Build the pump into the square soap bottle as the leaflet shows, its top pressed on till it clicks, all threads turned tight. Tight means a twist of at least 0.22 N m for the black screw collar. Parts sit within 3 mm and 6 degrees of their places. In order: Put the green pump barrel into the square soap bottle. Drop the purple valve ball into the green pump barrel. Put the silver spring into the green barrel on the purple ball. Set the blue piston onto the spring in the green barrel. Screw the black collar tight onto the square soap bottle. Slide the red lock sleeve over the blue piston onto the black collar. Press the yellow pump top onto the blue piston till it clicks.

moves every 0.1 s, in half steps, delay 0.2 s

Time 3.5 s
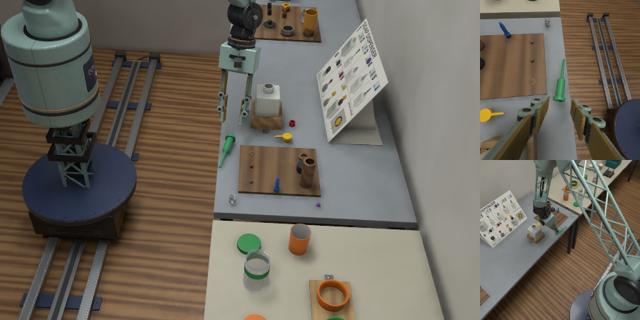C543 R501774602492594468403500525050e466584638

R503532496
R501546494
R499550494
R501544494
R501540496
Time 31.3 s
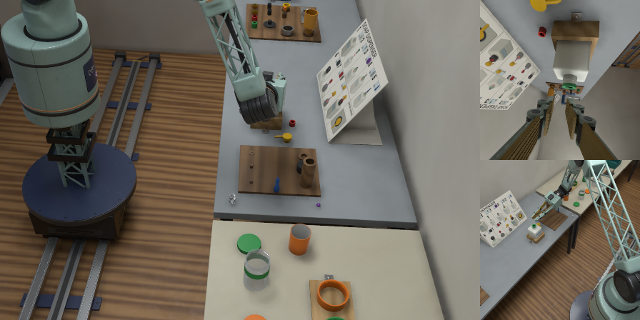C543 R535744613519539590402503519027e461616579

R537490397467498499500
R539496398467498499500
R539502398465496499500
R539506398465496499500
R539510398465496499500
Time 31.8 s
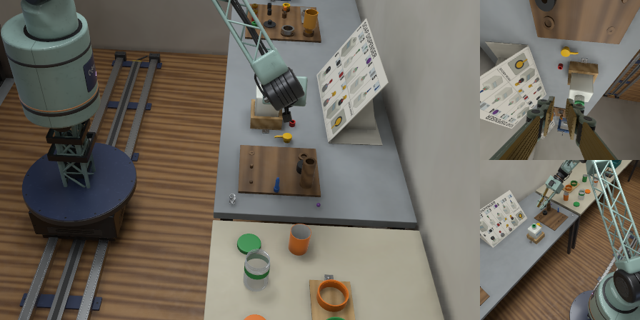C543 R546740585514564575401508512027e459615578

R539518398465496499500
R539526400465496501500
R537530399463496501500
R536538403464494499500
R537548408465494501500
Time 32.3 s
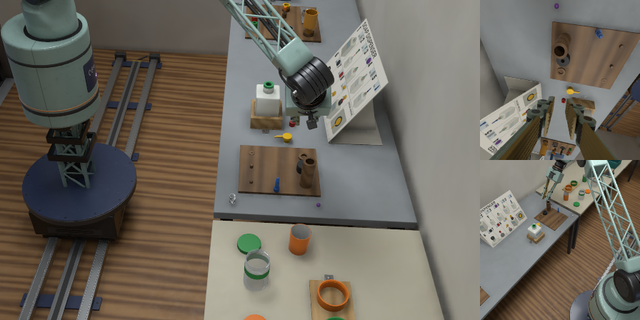C543 R556744557509584554400509503027e463624575

R535562411465494503500
R533570419463494501500
R527580428463492501500
R522592441463492503500
R517600458465494503500
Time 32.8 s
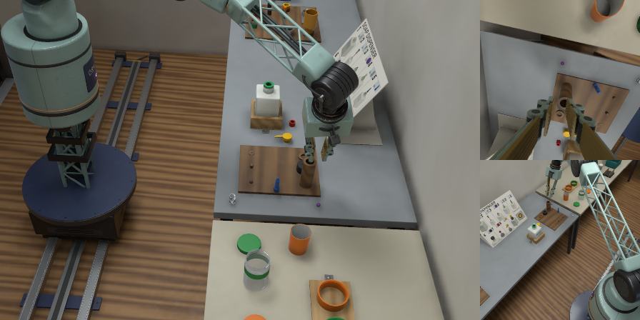C543 R565758533505596527400507494027e470643575

R511592474467494503500
R507572485473494503500
R503550496482496500500
R500524500488498500500
R500508502
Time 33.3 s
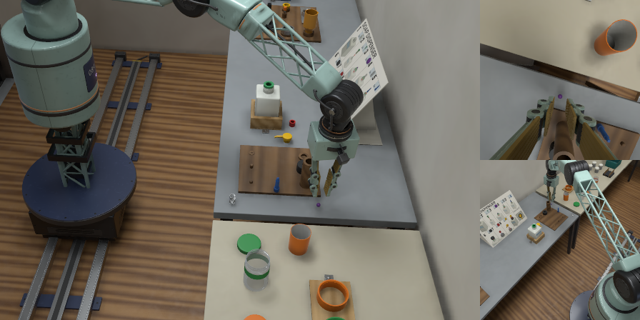C543 R568781524500600504401500486027e476651580

hold
hold
hold
hold
R502516500
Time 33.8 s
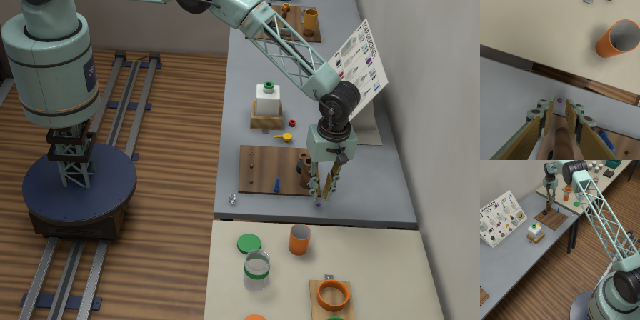C543 R568783524500600500401500486027e477649581

R502532498
R500538498
R500530500
R500520500
R500518500
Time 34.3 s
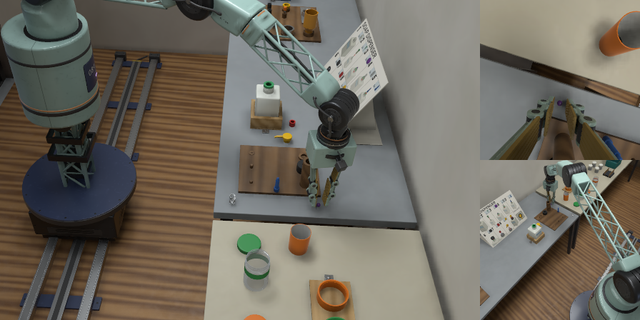C543 R569789524500600500401500486027e478655581

R500510500
hold
hold
R500500500500500500483
hold
hold
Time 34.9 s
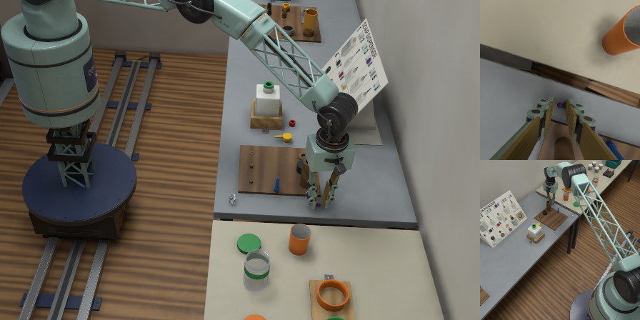C543 R569792524500600500401500486027e478656581

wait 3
R500500500500500500497
hold
hold
R500474500
R500444502
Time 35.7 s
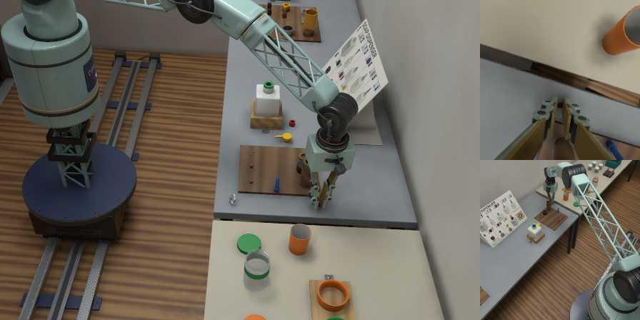C543 R569792524500600500401500486012e478656581

R496414507
R492402517
R490396531
R485398542
R480412557
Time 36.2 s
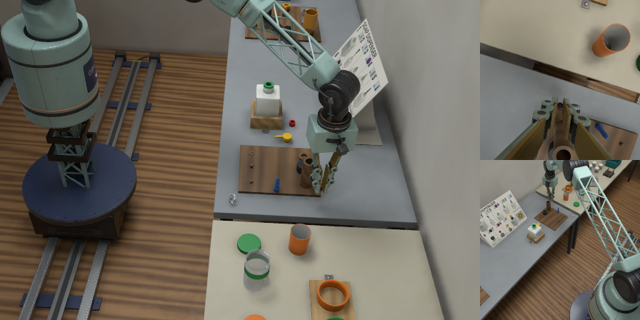C543 R567770528501600499401501486012e474637584

R475420570
R473432580
R470442588
R469454594
R468464598
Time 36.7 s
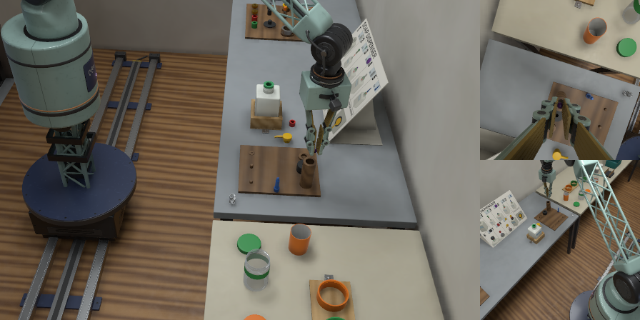C543 R560749547502600499401501486012e468608597

R467474601
R465482603
R464488605
R465492603
R465498603
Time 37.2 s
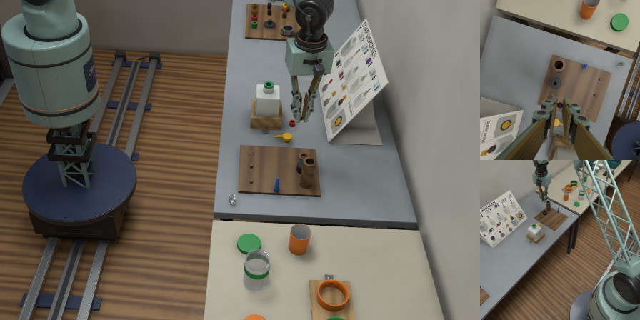C543 R551742574502600498401501486012e461589614

R464502605
R464506605
R465510603
R465512603
R465516603
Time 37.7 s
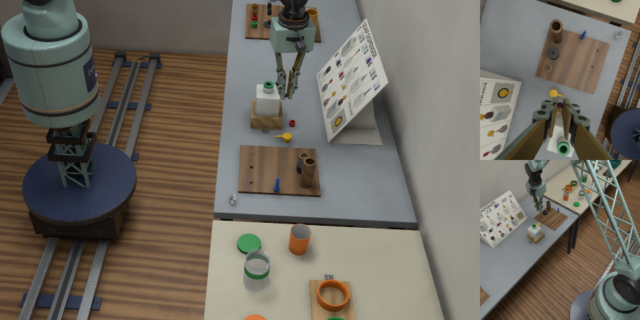C543 R541743602501600498401501486012e457578629

R468518598
R472518588
R478516567
R485510544
R494506521
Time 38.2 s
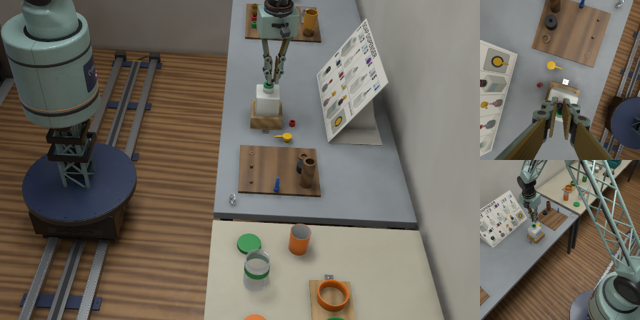C543 R532747627501600498401501486012e456573643

hold
hold
hold
R498510498
R498518498
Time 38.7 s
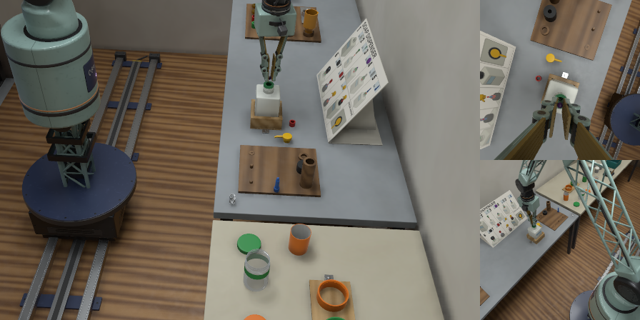C543 R531748629500600500401500486012e456573644

R500520498
R500516500
R500510500
hold
hold
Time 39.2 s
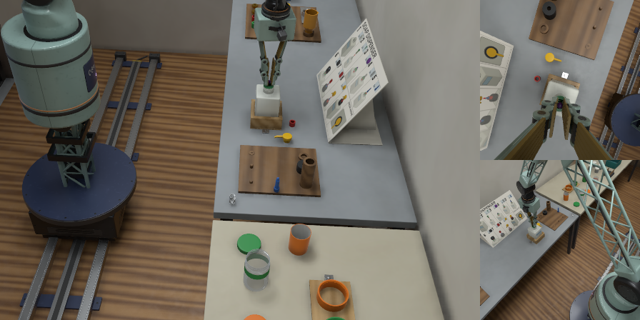C543 R531752629500600500401500486012e459576643

R500500500500500500510
hold
hold
hold
hold
hold
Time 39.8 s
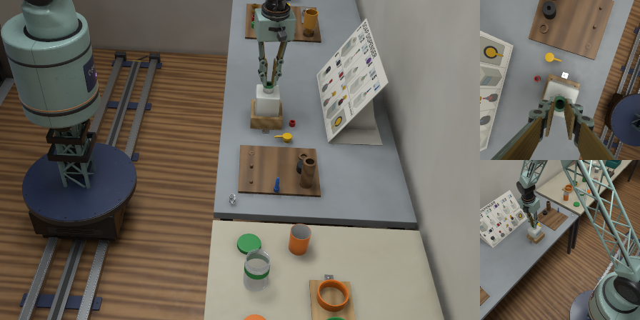C543 R531752629500600500401500486022e459576643

hold
hold
hold
R499482496500500500510
R497464487
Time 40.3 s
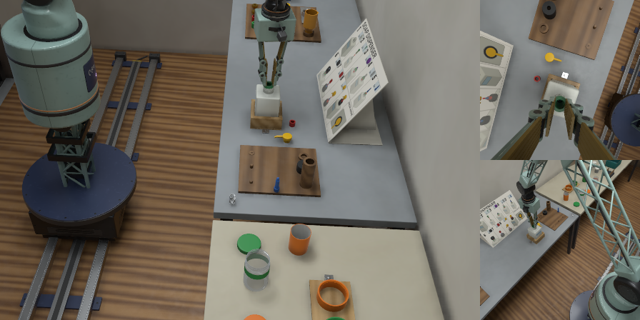C543 R531752629500600500401500486022e459576643

R488458461
R481468433
R475484411
R471500404
R471516402
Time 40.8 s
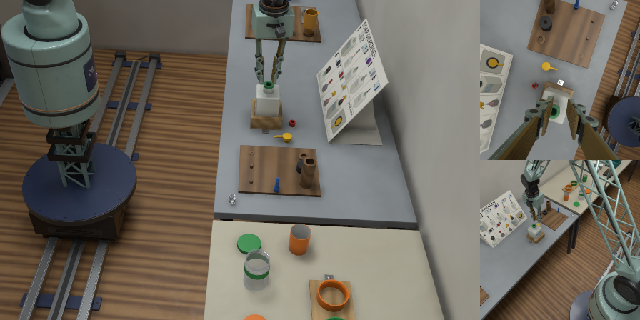C543 R527744616500600500401500486032e452571636

R471522404
R473528405
R475530405
R474532407
R472536408
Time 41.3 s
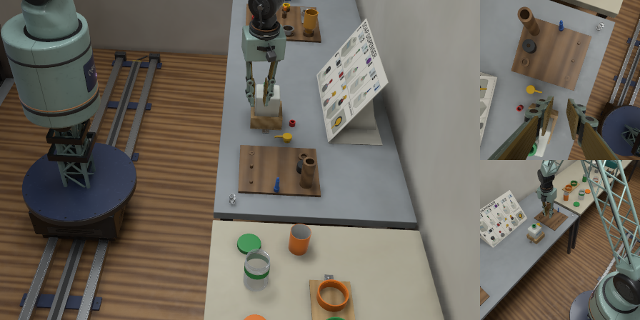C543 R520749592500600501401500486032e450574622

R472538407
R474538407
R474540409
R475540411
R473542411
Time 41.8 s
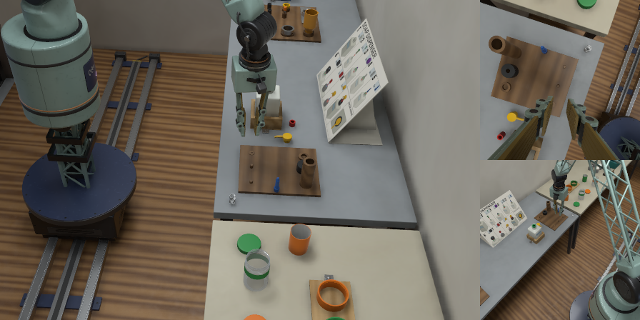C543 R513760564500600501401500486032e450583600

R475542411
R473544411
R475544411
R476544418
R478540426
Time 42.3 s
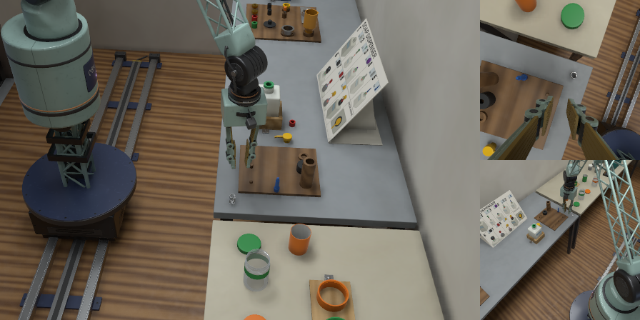C543 R506772539500600502401500486032e448595583

R485528444
R489518465
R497508483
hold
hold
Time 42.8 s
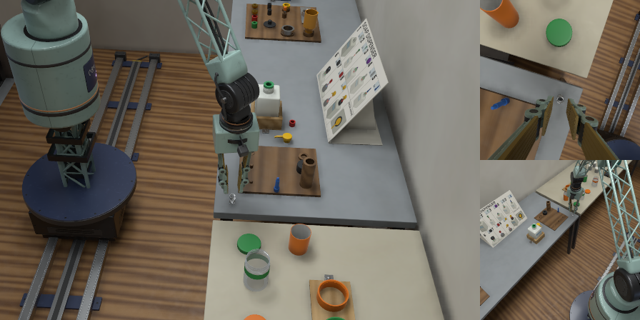C543 R502779526500600501401500486032e446602573

R500500502
R500502500
R500514500
R500528500
R500532500
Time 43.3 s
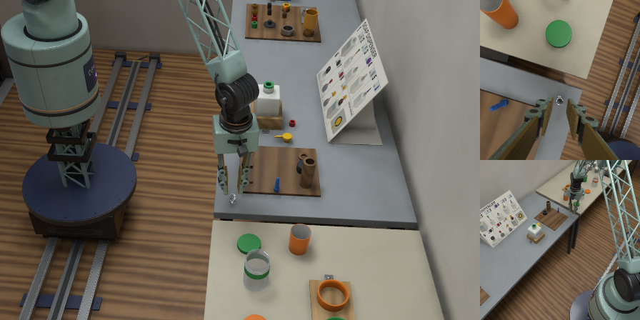C543 R502780526500600500401500486032e447603574

R500528502
R500520502
R500516500
R500510500
hold
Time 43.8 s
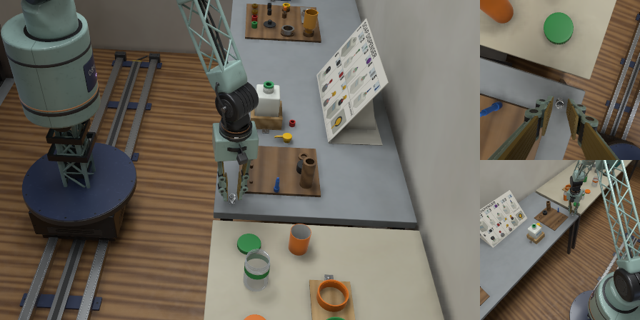C543 R502787526500600500401500486032e449607572

R500500500
R500500500500500500482
R500500500
hold
hold
hold
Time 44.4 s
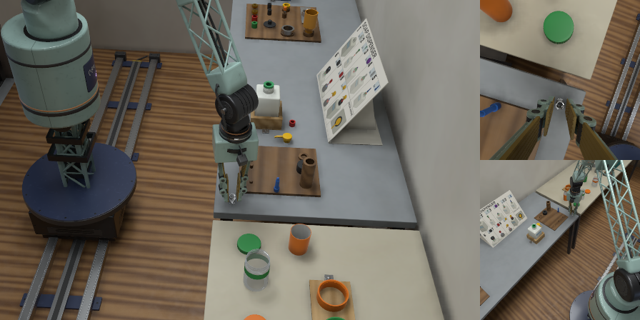C543 R502787526500600500401500486017e449608572

hold
R501480504500500500496
R504460511
R510440533
R517434555
R522436574
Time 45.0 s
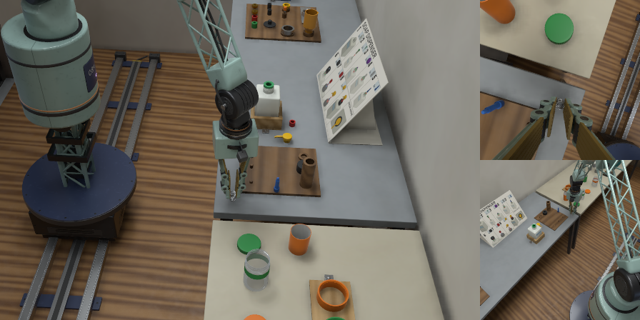C543 R502783527500600500401500486017e448604574

R524440582
R525448589
R524450591
R526456591
R528458593504500501500
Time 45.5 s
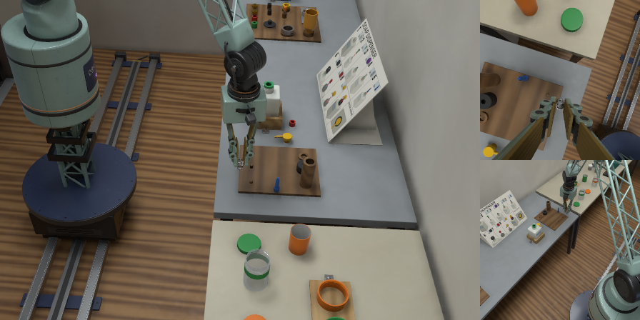C543 R509765549500600498401500486017e448586594

R530460594
R525462595
R527464595
R529466596
R529468596
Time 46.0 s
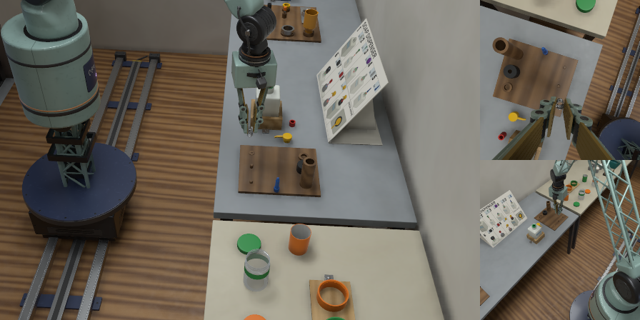C543 R516754575500600498401500486017e449577612

R527470597
R529472598
R531474598
R531478600
R529482598
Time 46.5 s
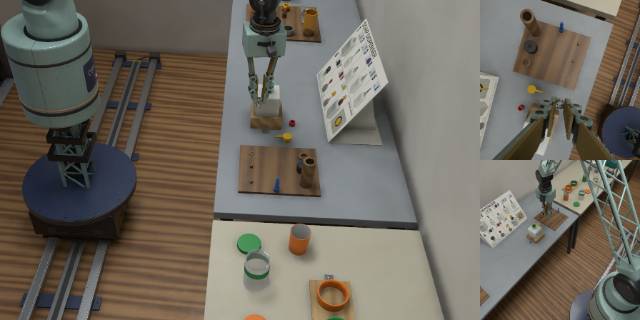C543 R523745601500600499401500486017e450571629

R528486593
R525494587
R520506563
R511514535
R505510513
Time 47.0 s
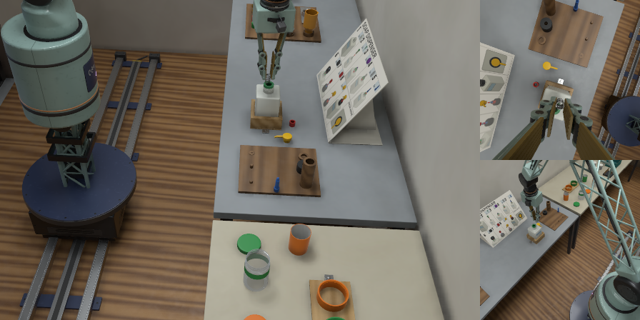C543 R530742626500600498401500486017e453570644

hold
hold
hold
R498514500
R498528500
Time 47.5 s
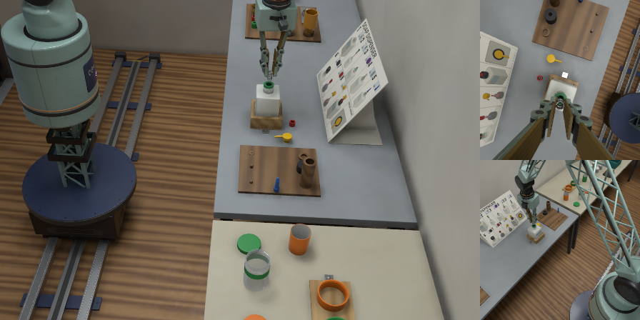C543 R531743629500600500401500486017e454571644

R500532500
R500526500
R500524500
R500522500
R500514500
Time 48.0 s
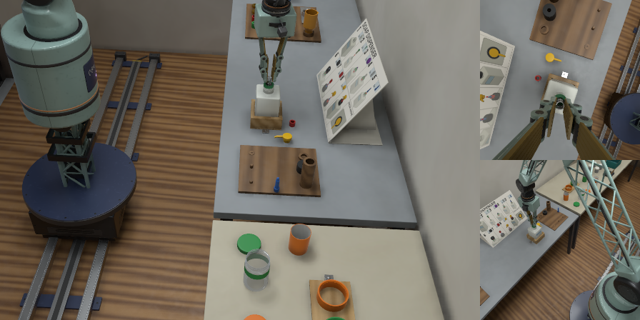C543 R531750629500600500401500486017e458575643

hold
hold
hold
R500500500500500500510
hold
hold
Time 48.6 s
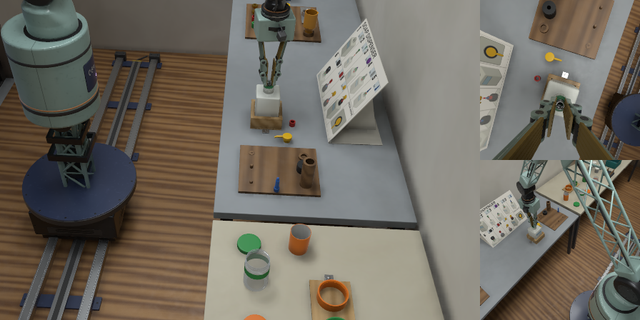C543 R531752629500600500401500486017e459576643

hold
hold
hold
R499478496500498500505
R501460486500496500500
R501454455500492500500
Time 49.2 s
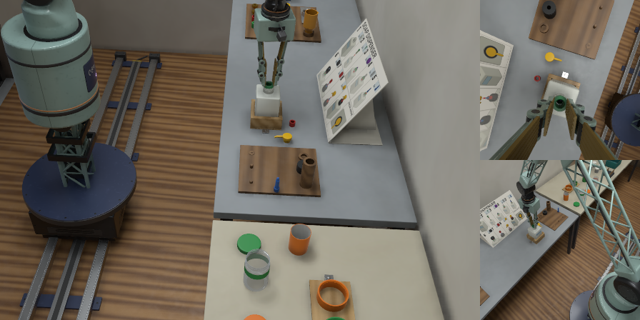C543 R531752629500600500401500486030e458575643

R505464424500488500500
R506482403502486500500
R505500395500484500500
R506518391498484502500
R506522393498484500500
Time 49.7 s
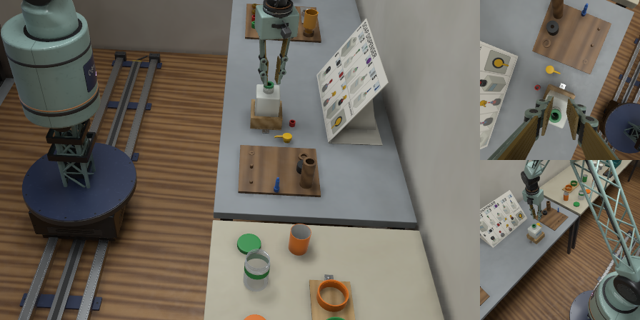C543 R532743612501600501403501476032e454574631

R505530397498484500500
R505534397498484500500
R507536397496484499500
R507538397496484499500
R504540399496484497500
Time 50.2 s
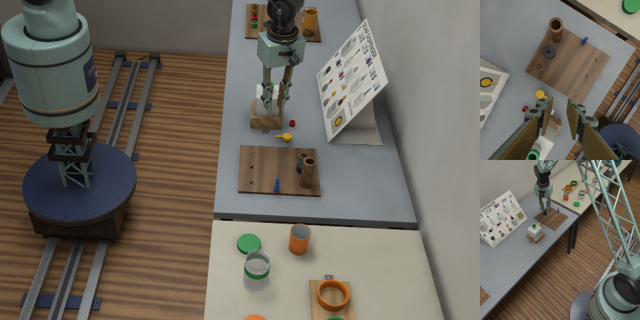C543 R534750583499600502408500461032e457584613

R504542399496484497500
R506542401496484497500
R506546403496484499500
R505544407496484499500
R505540413495486497500
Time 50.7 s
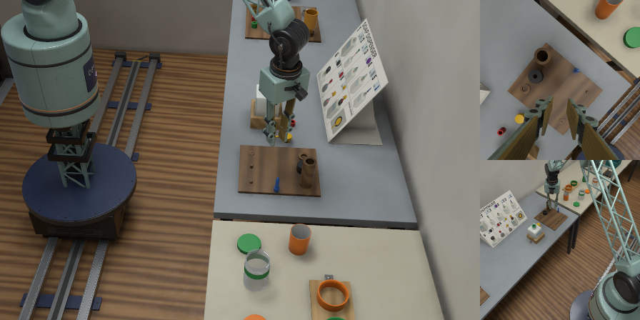C543 R536761555499600502415500447032e460599596

R503532435495490497500
R502522460496494497500
R504510482
R501504494
hold
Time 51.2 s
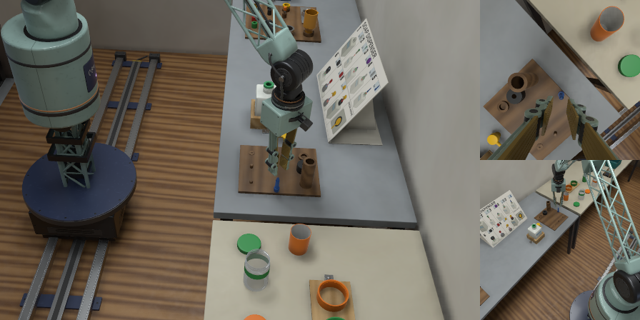C543 R536769538500600502421501439032e461609586

R500500500
R500504500
R500518500
R502534500
R502544500
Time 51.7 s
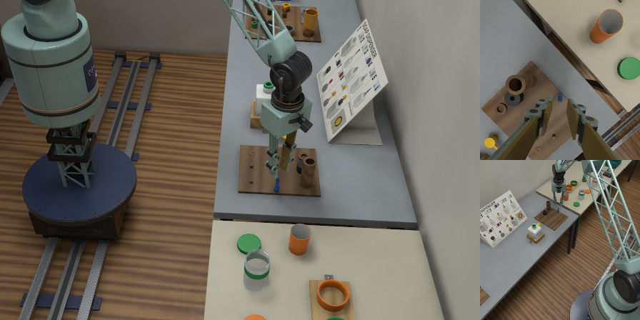C543 R536770537500600500421500439032e462609586

R500544500
R500538500
R500532500
R500522500
R500518500
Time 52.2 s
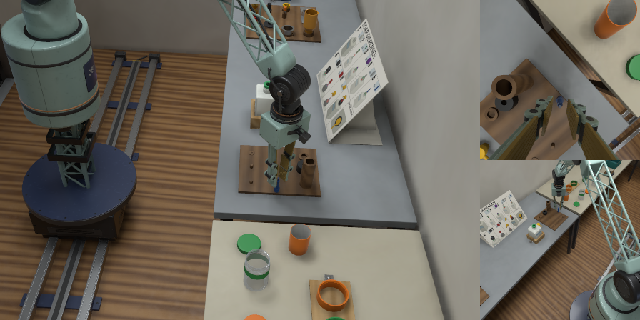C543 R537781537500600500421500439032e465616584

hold
R500502500
hold
R500500500500498500476
hold
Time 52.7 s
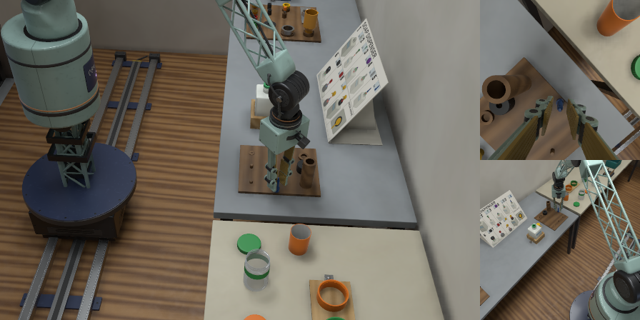C543 R537784537500600500421500439032e465618584

R500500500
hold
hold
hold
R500500500500500500496
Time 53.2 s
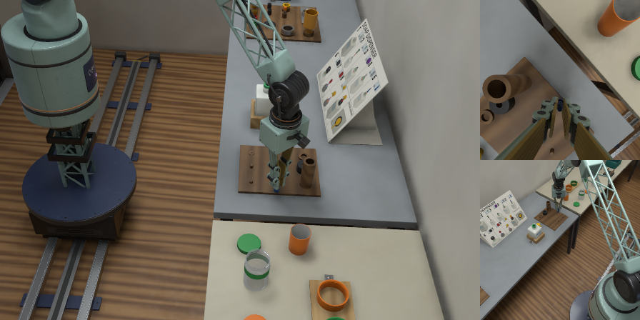C543 R537784537500600500421500438011e465618584

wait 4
R499482504500498500500
R500460510500494500500
R498440530500486500500
R497434553500478502500
R495432573500472502500
R498436581502470502500
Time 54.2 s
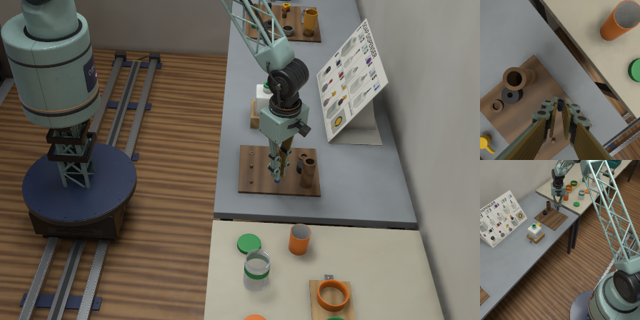C543 R536773544501600500428501430011e462607590

R496446587502470502500
R496450589503472505500
R496454591504472503500
R496456591504470503500
R495458595504470503500
